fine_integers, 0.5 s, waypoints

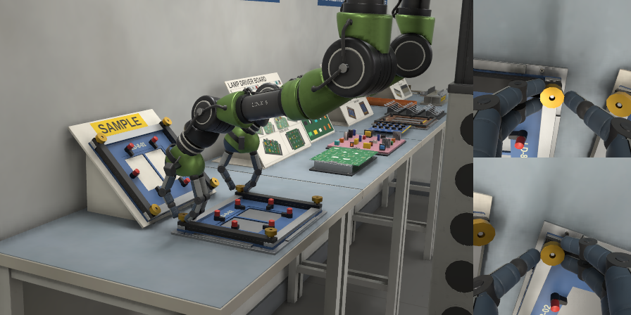R 462 -117 40, 0 0 -100, -91 -42 0, 21, tips 0 -21 145, 12 18 147, -12 16 147. L 463 159 40, 0 0 -100, 100 2 0, 21, tips 0 21 145, 12 -16 147, -12 -17 147. Base. Camera -227 1308 468, 43 -88 -22, -89 -45 3
46171,-11747,4016,-26486,16836,28,2128,0,-2140,14498,1152,1778,14650,-1151,1617,14657,46296,15925,4018,21999,22414,63,2076,0,2113,14496,1151,-1615,14661,-1151,-1729,14675,0,0,0

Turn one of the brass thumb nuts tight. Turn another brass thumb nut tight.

46074,-11850,4224,-31274,2644,-12,3147,0,-2470,14502,1151,2378,14650,-1152,2417,14657,46274,15999,4209,9115,30045,-62,3243,0,2507,14493,1151,-2415,14661,-1151,-2429,14675,6,13,1
